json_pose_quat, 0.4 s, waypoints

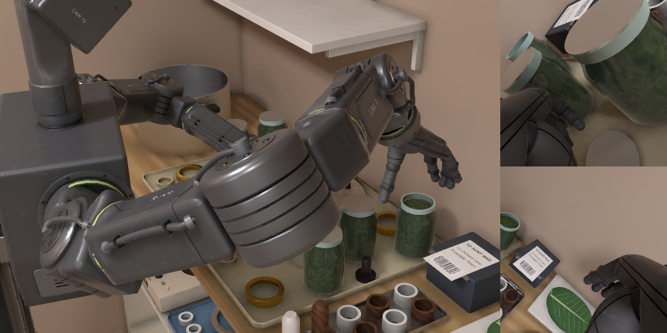R 512 -159 346, 0 0 -100, 97 26 0, 81, tips 13 -10 103, 18 89 104, 3 90 105, -11 90 102, -24 88 86. L 471 163 49, 0 1 -100, -96 28 0, 38, tips 13 -5 104, 13 -73 105, 5 -36 62, -9 -34 55, -18 -33 49. Base. Camera 99 -882 832, 21 85 -49, 97 -26 -3
{"right": {"position": [0.512, -0.159, 0.346], "rotation": [0.002, -0.610, -0.793, 0.000], "gripper": 0.081, "thumb": [0.013, -0.010, 0.103], "index": [0.018, 0.089, 0.104], "middle": [0.003, 0.090, 0.105], "ring": [-0.011, 0.090, 0.102], "little": [-0.024, 0.088, 0.086]}, "left": {"position": [0.471, 0.163, 0.049], "rotation": [0.001, -0.601, 0.800, 0.003], "gripper": 0.038, "thumb": [0.013, -0.005, 0.104], "index": [0.013, -0.073, 0.105], "middle": [0.005, -0.036, 0.062], "ring": [-0.009, -0.034, 0.055], "little": [-0.018, -0.033, 0.049]}, "base": [0.000, 0.000, 0.000]}

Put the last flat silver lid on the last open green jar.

{"left": {"position": [0.471, 0.162, 0.009], "rotation": [-0.002, -0.601, 0.800, 0.000], "gripper": 0.047, "thumb": [0.010, 0.001, 0.103], "index": [0.012, -0.080, 0.103], "middle": [0.005, -0.036, 0.063], "ring": [-0.009, -0.034, 0.056], "little": [-0.018, -0.033, 0.051]}}
